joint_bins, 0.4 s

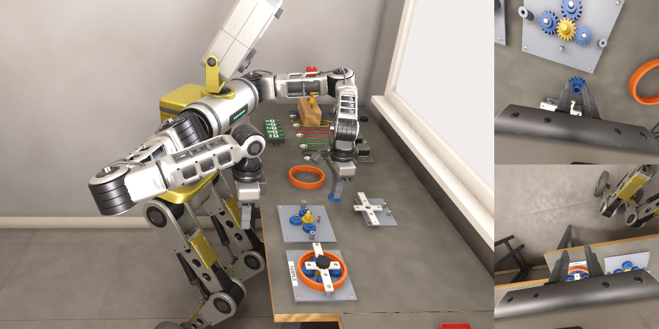R joints 121 83 -100 132 -73 103 19, 290 -310 161, 0 0 -100, -53 84 0, 30. L joints 101 18 -100 95 -81 83 -71, 430 28 83, 1 1 -100, -56 83 0, 16. Torso joints 321. Base. Camera 618 -1016 773, -36 78 -51, 90 44 4

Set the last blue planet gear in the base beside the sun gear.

128 128 128 128 128 128 128 69 122 91 130 112 127 125 153 0 128 128 128 128
